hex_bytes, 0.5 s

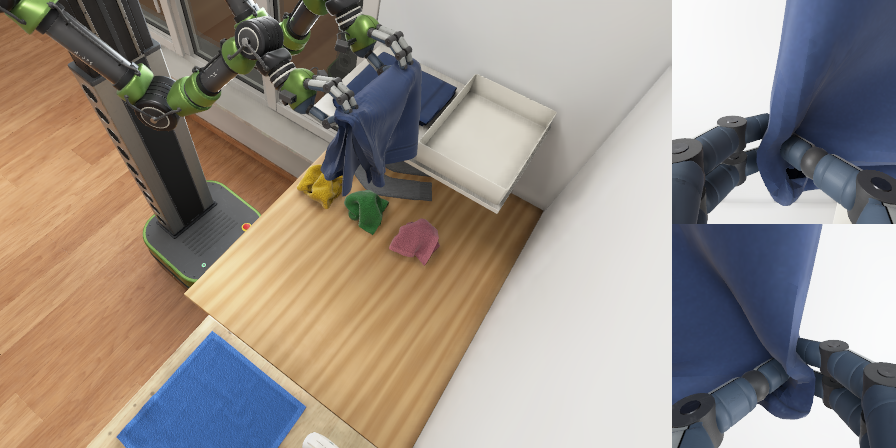R 51 593 610, 81 -8 -59, 6 -97 22, 0, tips 0 -4 143, 12 13 146, -12 14 147. L 170 593 753, 72 13 -69, -13 99 5, 1, tips 0 4 142, 12 -14 146, -12 -13 145. Base. Camera 1241, 4 85 52, 100 -5 0

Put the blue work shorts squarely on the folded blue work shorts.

7DB7E8819800800800FFF800800800800800800800800800827803821800800800FFF8008008008008008008008008006BF8D780B
